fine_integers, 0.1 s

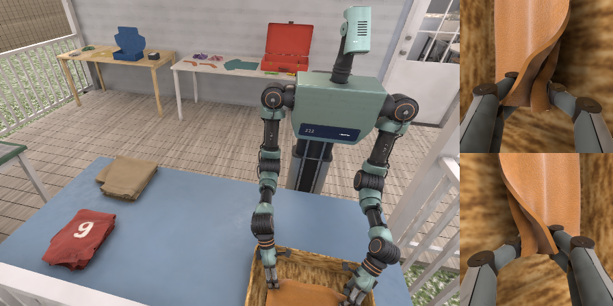R 582 -137 827, 50 31 -81, 85 -3 52, 4, tips 0 -15 146, 12 5 146, -12 6 147. L 590 108 827, 47 -39 -79, -85 3 -52, 2, tips 0 12 146, 12 -9 145, -12 -6 146. Base. Camera 1054 -209 1761, -79 -17 -59, -22 98 1
58165,-13666,82739,19475,20694,8978,378,0,-1535,14589,1152,535,14631,-1151,571,14684,59016,10801,82743,-18850,21754,-9684,249,0,1190,14580,1151,-899,14544,-1152,-639,14586,0,0,0

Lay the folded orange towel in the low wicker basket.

57736,-13662,82442,19521,20697,8948,0,0,2020,12370,1151,-2083,13106,-1152,-2182,13081,58584,10805,82444,-18934,21807,-9611,0,0,-2210,12342,1152,1618,13222,-1152,1923,13090,1,0,0
